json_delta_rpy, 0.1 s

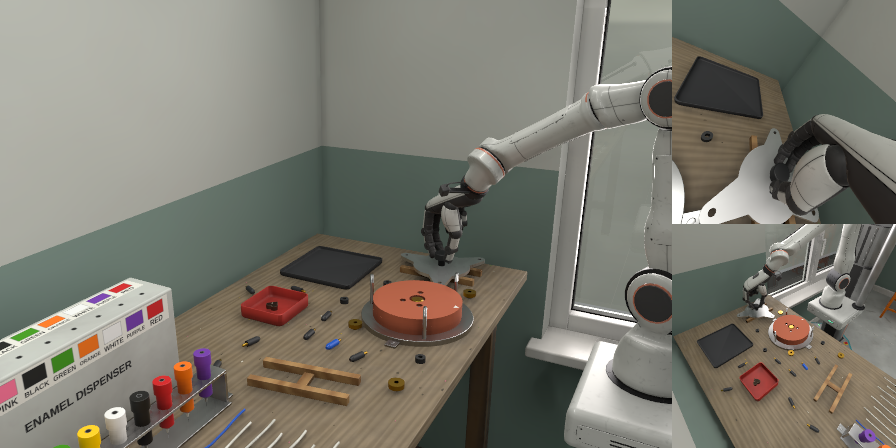R 568 -187 58, 0 0 -100, 84 -54 -1, 24, tips 22 44 176, 34 90 178, 7 88 177, -14 59 80, -31 59 73. Base. Camera 41 1217 648, 48 -81 -33, -86 -51 -1

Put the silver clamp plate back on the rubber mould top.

{"arm": {"position": {"x": 0.2, "y": 0.6, "z": 4.7}, "grip": 0.06}}
